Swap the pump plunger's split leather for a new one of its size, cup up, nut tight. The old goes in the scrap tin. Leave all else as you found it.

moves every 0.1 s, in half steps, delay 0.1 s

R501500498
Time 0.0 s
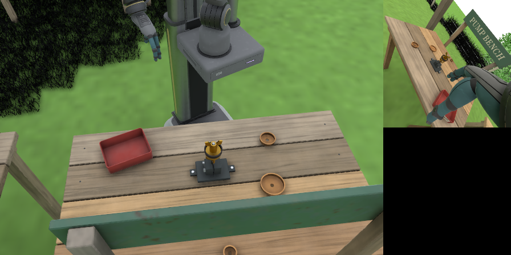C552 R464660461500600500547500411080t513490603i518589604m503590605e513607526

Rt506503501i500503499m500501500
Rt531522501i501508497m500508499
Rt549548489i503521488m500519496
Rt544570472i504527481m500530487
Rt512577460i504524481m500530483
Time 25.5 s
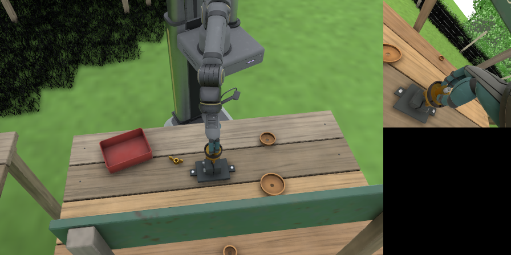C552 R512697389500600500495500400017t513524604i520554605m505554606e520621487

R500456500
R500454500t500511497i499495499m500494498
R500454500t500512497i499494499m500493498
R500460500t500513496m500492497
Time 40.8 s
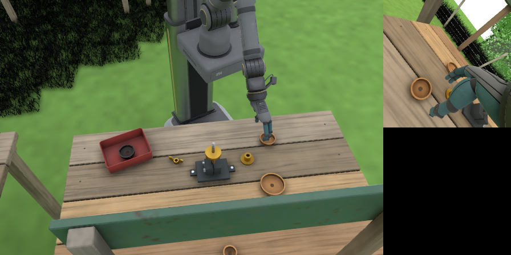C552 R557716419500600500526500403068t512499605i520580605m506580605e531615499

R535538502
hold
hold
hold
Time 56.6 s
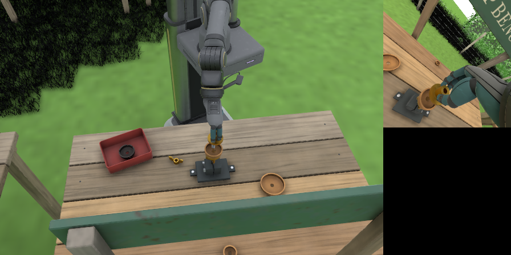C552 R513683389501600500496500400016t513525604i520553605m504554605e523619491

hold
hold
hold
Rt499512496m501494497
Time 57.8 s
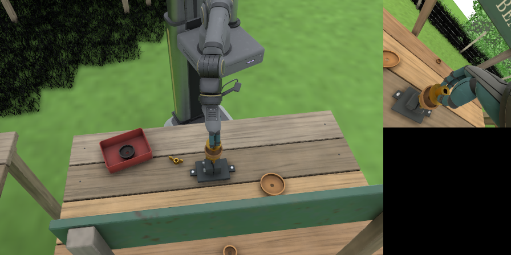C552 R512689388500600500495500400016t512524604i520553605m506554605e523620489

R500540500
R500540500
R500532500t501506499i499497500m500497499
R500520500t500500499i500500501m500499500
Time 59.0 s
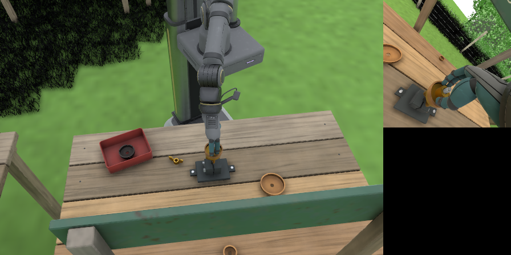C552 R512698388501600500495500400029t512518604i521560605m506561605e522622487

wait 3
R500480500t500498500i499502500m500502500
R497460501t500501500i499500500m499500500
R489444502500502500500t500501500m500499500
R474444509500504500500t500501500
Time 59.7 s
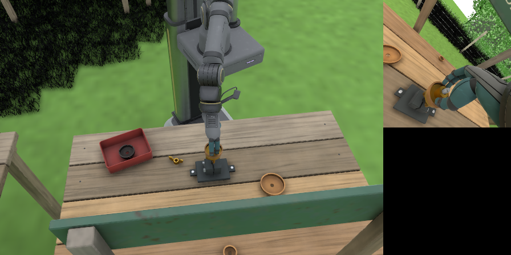C552 R512696388501600500495500400032t513517604i520562605m506562605e522621487

R444470517500510500500m500499500
R415500528500514500500
R394542534500520500500
R387570536500524500500
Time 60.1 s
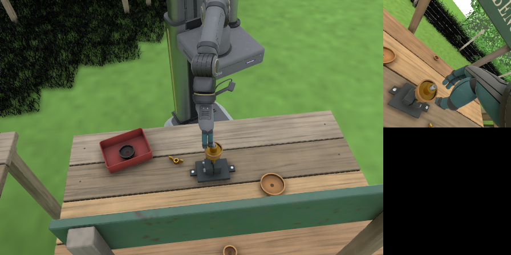C552 R506690390501600500491500400030t513518604i520561605m505561605e521619490

R394594534502526501500
R403610530502528501500
R422618524501524503500
R441616518499522502500
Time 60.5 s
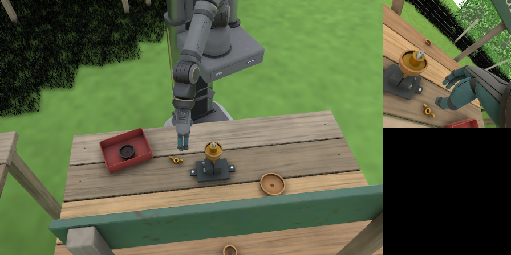C552 R489702395501600500478500402030t513518604i520561605m505561605e516621488

R462602513499516502500
R480584508500512500500
R491554503
R497530501
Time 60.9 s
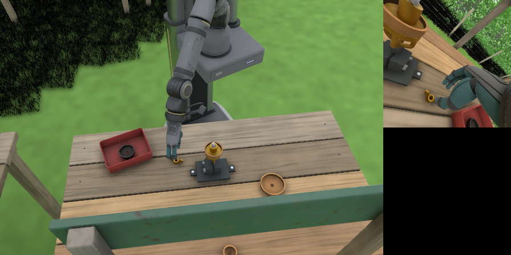C552 R481719398500600500469500405030t513518604i520561605m505561605e511626482

hold
R500502500
hold
hold
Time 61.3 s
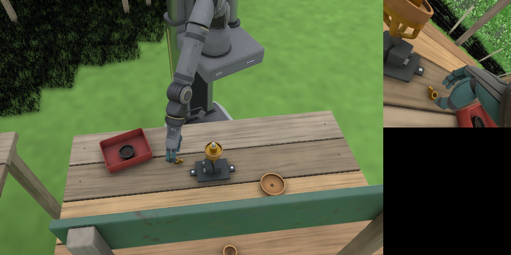C552 R481722398500600500467500405030t513518604i520561605m505561605e511628481

R500510500
R502522501
R500536500
R500540500
R500540500
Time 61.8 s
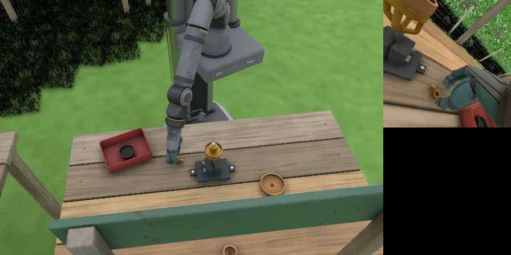C552 R481726398500600500467500405030t513518604i520561605m505561605e510629480

R500534500
R502524501
hold
hold
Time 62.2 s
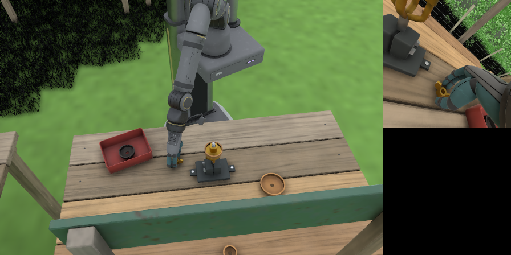C552 R481731398500600500467500405030t513518604i520561605m505561605e508632478

Rt500502500i500498500m500497500
R501500498t500504500i500496500m500495500
Rt500504500m500495500
Rt500504500i500496500m500495500
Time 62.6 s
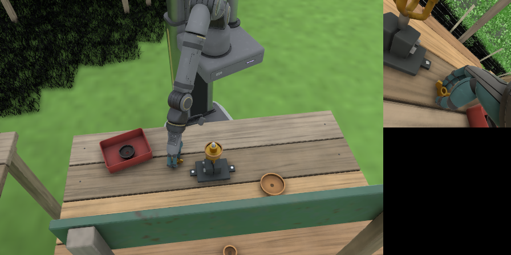C552 R481731398500600500467500405025t513520604i520559605m505557605e507632478

Rt500504500i500496500m500495500
Rm500495500
Rt500503500i500496500m500495500
Rt500503500i500496500m500495500
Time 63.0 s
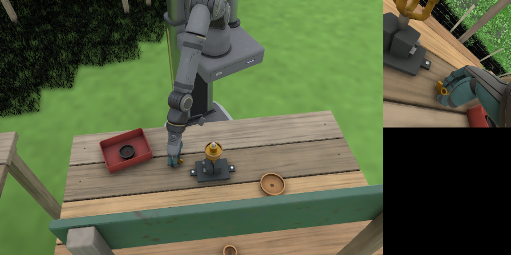C552 R481731398500600500467500405016t513524604i520555605m505552605e507632478

Rt500499500m500500499
Ri500496500m500501499
Ri500496500
Ri500496500
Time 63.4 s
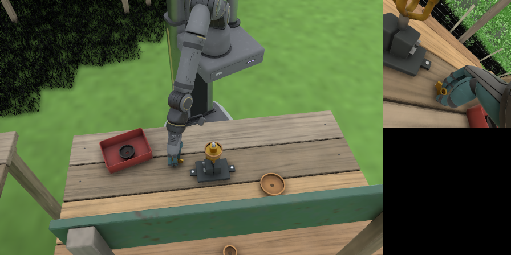C552 R481731398500600500467500405015t513523605i520551605m505551605e507632478

Rt500505499i500500499m500499500
Rt500509498i500499499m500497499
R500498500t500508498i500500499
R500490500t501506499i499498500
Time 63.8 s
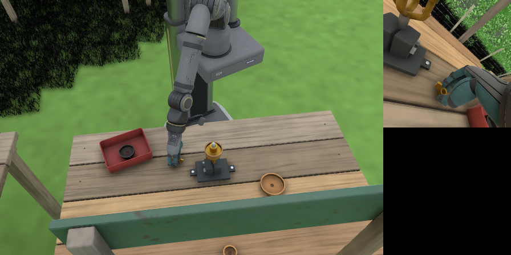C552 R481731398500600500467500405013t513525604i520550605m505551605e507632478

R500482500t501506499i499497499m500497499
R500472500t501507499i499496499m500496499
R500470500t501507498
R500474500t501508498i500496499
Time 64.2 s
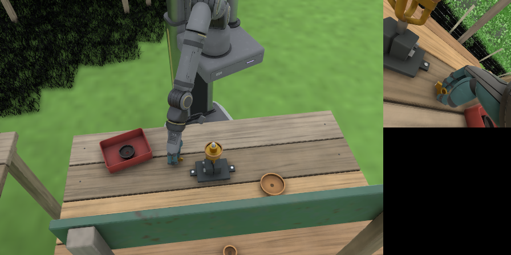C552 R481729398500600500467500405012t513525604i520550605m506551605e508631479

hold
hold
hold
hold
R501478498500498500500
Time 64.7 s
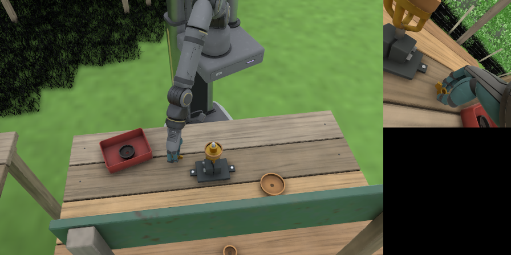C552 R481726398500600500467500405012t513526604i520550605m506551605e509629480

R504454498500496500500
R511416495500490500500i499496499m499495498
R522390493500486500500e531458536
R535370488500482500500
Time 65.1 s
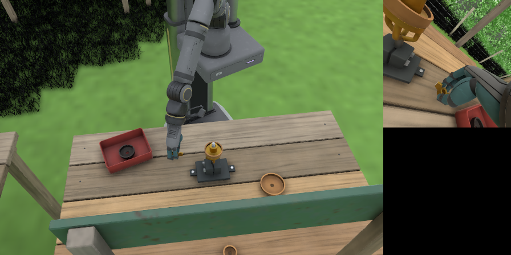C552 R481719398500600500470500405012t513526604i520550605m505551605e510627482

R550364484500480500500
R568368479500476500500
R581376474500476500500t501509497i499495498
R598392468500476500500t501510497m500495498
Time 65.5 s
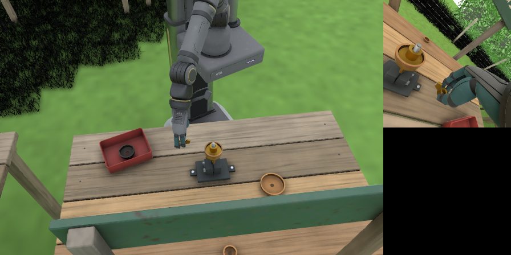C552 R489699395500600500481500402012t513526604i520550605m505550605e516620488

R607412465500478500500t501512497i499494498m500494498
R604444465500482500500m500494497
R592474469500486500500
R566506478
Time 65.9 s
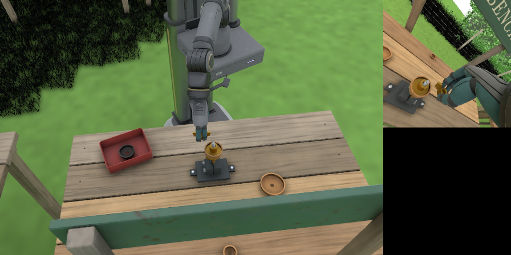C552 R505685390500600500492500400011t513526604i520549605m505550605e521618491

R541524487t501510497i499495498m500495498
R519524494500498500500t501508498i499496499m500496499
hold
hold
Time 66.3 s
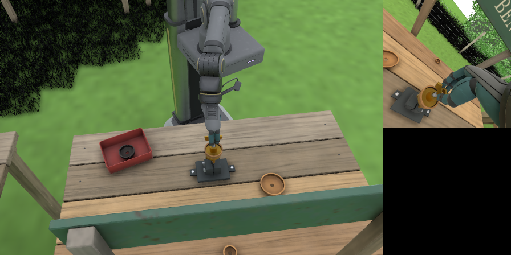C552 R512688388500600500495500400011t513526605i520549605m505550605e523620489

Rm500495498
R500500500
hold
R501502498
R499506497
R499512497
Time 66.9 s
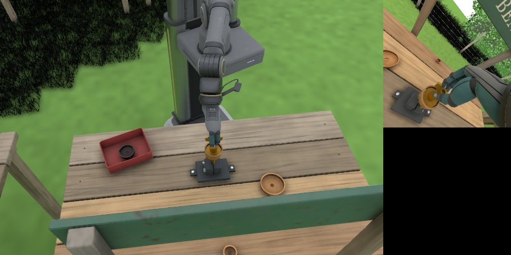C552 R512689388500600500495500400012t513525605i520549605m506550605e523620489

R499514497
R500516500
R500516500
R500514500t500504499i500498499m500498499
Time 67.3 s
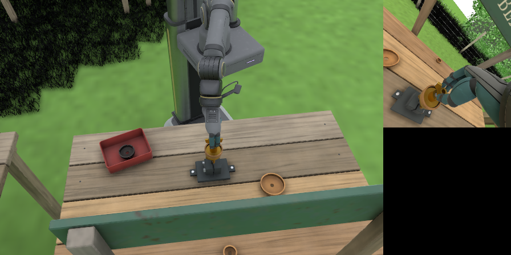C552 R512691388500600500495500400012t513525605i520549605m506550605e523621488

Rt500501500i500501500m500500501
Rt500499500m500501500
Rt500498500i500502500m500502500
Rt500498500i500503500m500503499
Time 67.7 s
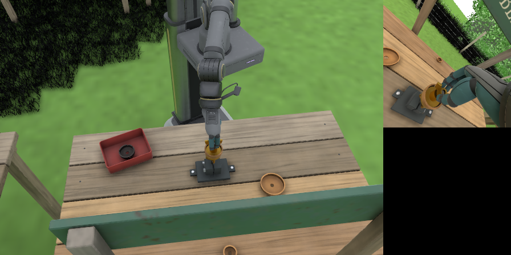C552 R512692388500600500495500400014t513524605i520550605m506551606e523621488

Rt500497500i500503500m500503500
Rt500494500i500508500m500507500
Rt500497500
hold
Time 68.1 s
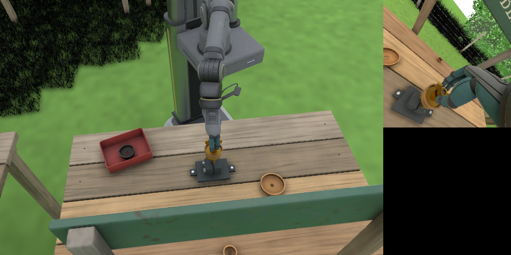C552 R512692388500600500495500400023t513520605i520556605m506556605e523621488

hold
hold
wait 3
R500478500t500496500i500504500m499504500
R499458502503500499500t500498500i500502500m499502500
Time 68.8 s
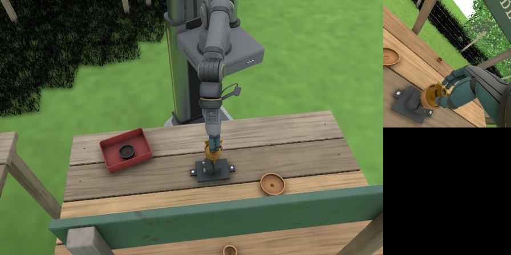C552 R512692388500600500495500400027t513519605i520559605m506559605e523621488

R496438509510500500500t500493500i500507500m500507500
R492432519521500498500t500490500i500509500m500509500
R487448533528500498500
R486470541528500498500
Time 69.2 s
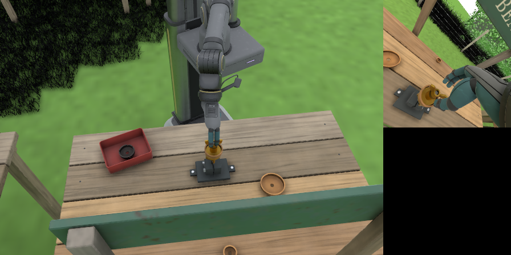C552 R511684390500600506495506400043t513512605i520567605m505567606e523620489

R488488535523500499500
R491496523
hold
hold
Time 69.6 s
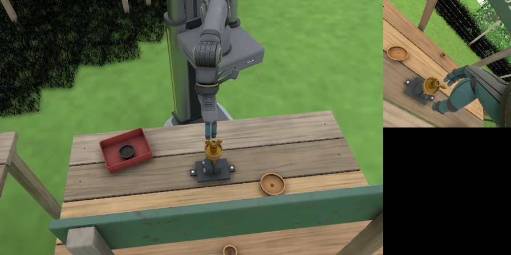C552 R510681395501599517495517402050t513508605i520570605m505570605e522620489

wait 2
Rt504502500i500503500m500501500
Rt526516499i500513499m500509501
Rt543536488i502534490m500529499
Rt542554473i502542481m499545490
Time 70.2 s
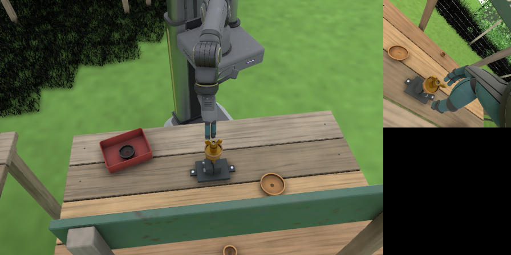C552 R509681395501598518495518402050t519510605i520574605m505572606e522620489

Rt518562461i502536479m498546481
Rt493552465m498531481
Rt485532477m499515488
Rt490513490m500504496
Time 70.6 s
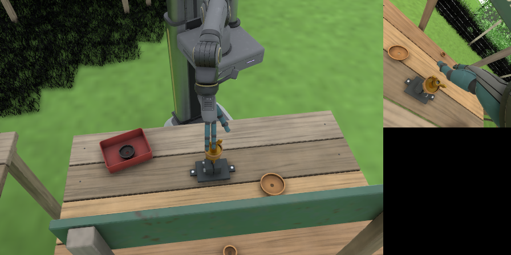C552 R509681395501598518495518402034t560573571i523617585m504622592e522620489

Rt494500503i501496504m500485511
Rt494491511i502488511m500436516
Rt488484515i502481515m501410486
Rt482482515i501479514m501425456
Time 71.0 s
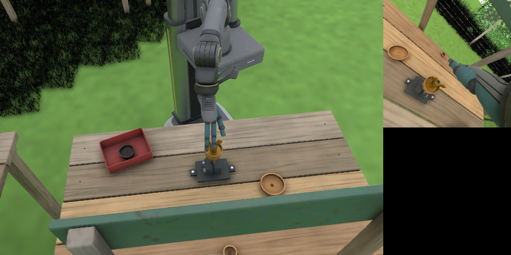C552 R509681395501598518495518402015t546584566i524615587m504608600e522620489

Rt484489508i500487508m501463453
Rt489494503i500492504
Ri500495502
Rt499498500m500501495
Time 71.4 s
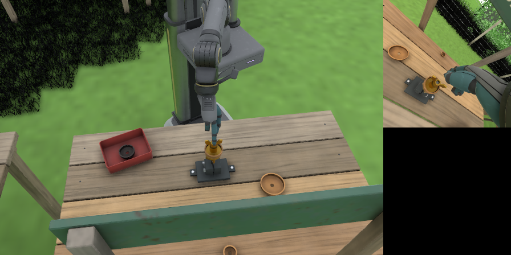C552 R509681395501598518495518402000t528568580i524596601m505533559e522620489

R500506500t501498500
R500518500t500498500
R497532501m500500499
R494540501t500499500
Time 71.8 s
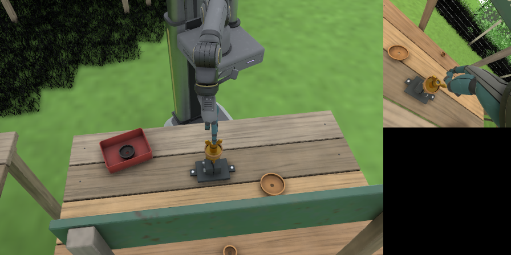C552 R509682396501598518495518402000t528566579i525593602m505534554e522620489

R489540502
R485534504
R480524511
R476516520
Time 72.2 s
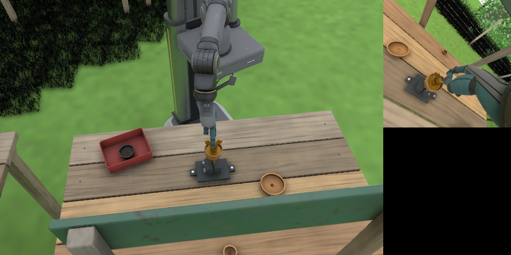C552 R508688396501598518495518402000t528566579i525593602m505534554e522620488

R476508532
R483504546
R497502554
R517500556
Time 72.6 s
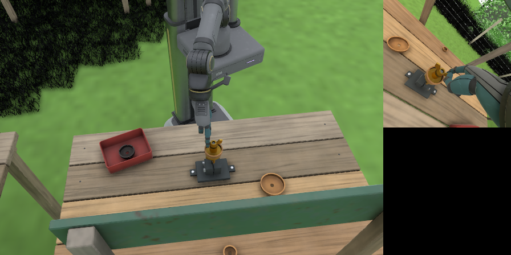C552 R505690400501598517495517402000t528565579i525594602m505534554e521619491

R537500545
R553500525i499497501
R560500501i500496501
R556500475
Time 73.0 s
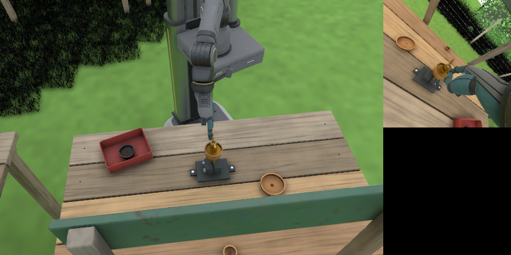C552 R508690407501598517495517402000t528565579i523594601m505534554e522614497

R540500457i502497501
R518500442
R494500442
R468502448
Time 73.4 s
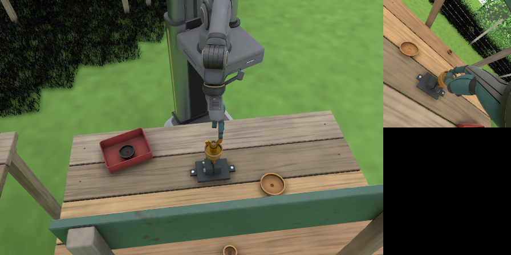C552 R515690403501598518495518402000t528565579i523589603m505534554e524617494

R451502466i501503499
R440500488
R444500515i500504499
R452500537i499505498
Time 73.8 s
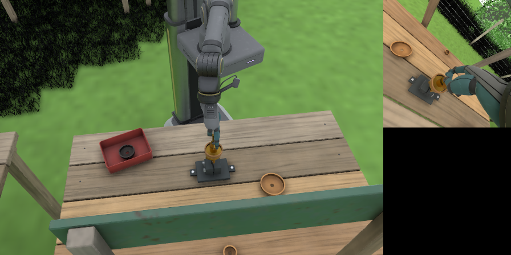C552 R510691396501598518496518402000t528565579i526588603m505534554e522620488

R471500553i499504499
R494500561i498502499
R517500556i497499501
R540500545i496498501
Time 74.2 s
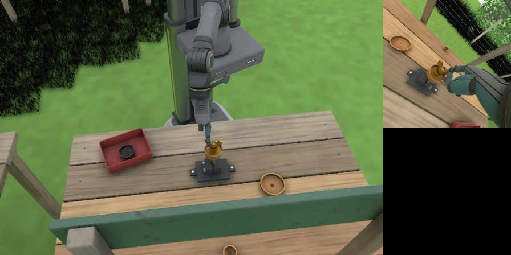C552 R505690402501599517496517402000t528565579i527597600m505534554e520617493

R556502522
R561502496i499496502
R552502470i500496502
R539502451i501495502
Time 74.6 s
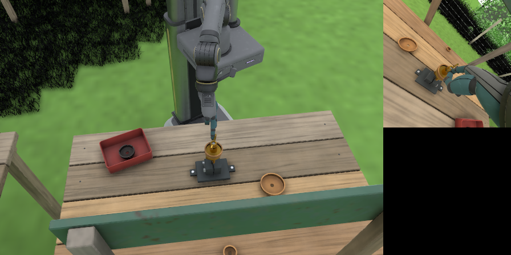C552 R511690407501599517495517402000t528565579i521596600m505534554e522614498

R514500441i501497501
R488500443i502499500
R464500453
R446500472i503502499
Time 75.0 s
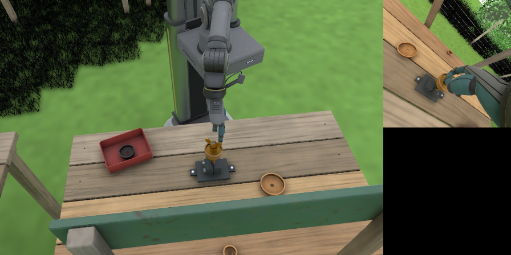C552 R515691400501598518495518402000t528565579i521588603m505534554e524618492

R440500495i503503499
R442500521i502504499
R457500541i500504498
R477500557i499503499
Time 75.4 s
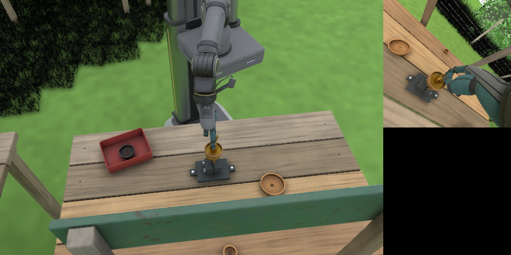C552 R507691397501598518496518402000t528565579i527591602m505534554e521620489

R502502560
R527500555i498499500
R545502536i497497501
R557502515i497497501
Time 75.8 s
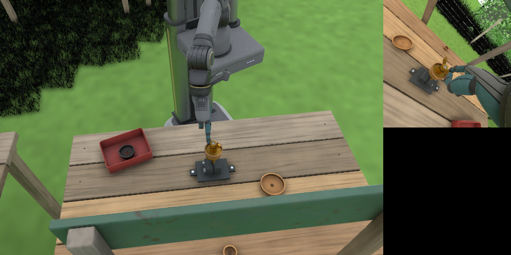C552 R506691405501599517495517402000t528565579i526597600m505534554e520616495

R558502489i499494503
R552502468
R533502450i501497502
R507502441i502499501
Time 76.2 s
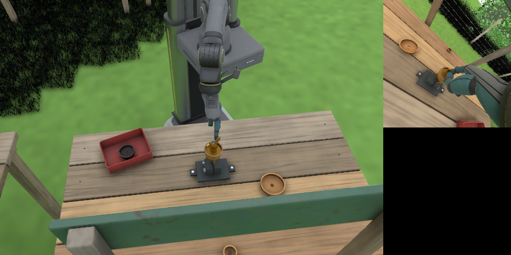C552 R513691405501598517495517402000t528565579i521591602m505534554e523615496

R482500446i502501500
R458500459i503500500
R446500480i502504498
R440500502
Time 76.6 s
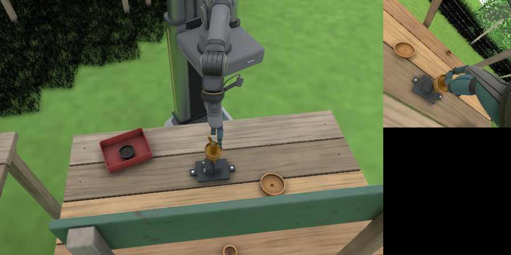C552 R513691397501598518495518402000t528565579i524588604m505534554e523620490

R447500527i500505498
R461500546
R482500558i498502499
R507500561i498499500
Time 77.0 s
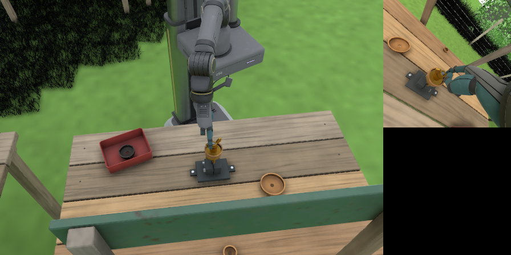C552 R506691399501598517496518402000t528565579i527594601m505534554e520619490

R531500550i497497501
R550500533i497495502
R559500507
R560500481i500497501
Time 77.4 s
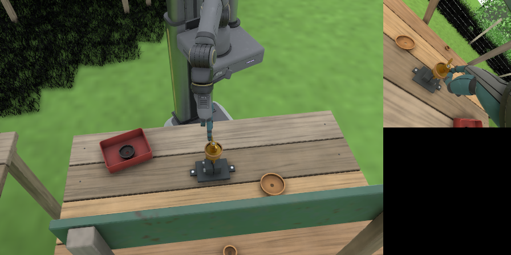C552 R508691407501599517495517402000t528565579i523595600m505534554e521615497

R545502460i501497501
R526502445i501497501
R498502440i502498501
R473502447
